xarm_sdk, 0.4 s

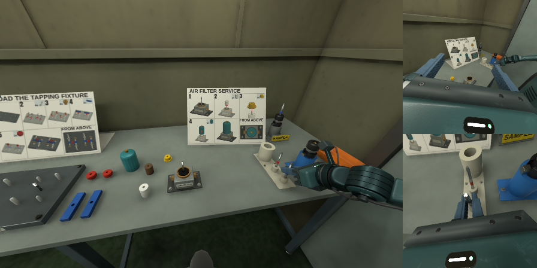R 465 -316 66, 75 24 -62, 31 -95 0, 10. L 278 279 384, 74 -67 -7, -68 -73 -12, 110. Base. Head 0 33. Camera 118 0 446, 84 0 -54, 0 -100 0
right.set_servo_cartesian([464.5, -315.9, 66.3, -179.9, -51.9, 17.9])
right.set_gripper_position(81)
left.set_servo_cartesian([277.9, 278.8, 384.4, -121.4, -82.2, -101.3])
left.set_gripper_position(850)
base.move(0.0, 0.0, 0.0)
head.move(0.1, 32.9)

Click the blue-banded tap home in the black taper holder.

right.set_servo_cartesian([464.6, -316.1, 73.3, -179.9, -51.9, 17.8])
right.set_gripper_position(0)
base.move(-0.2, -0.2, 0.0)
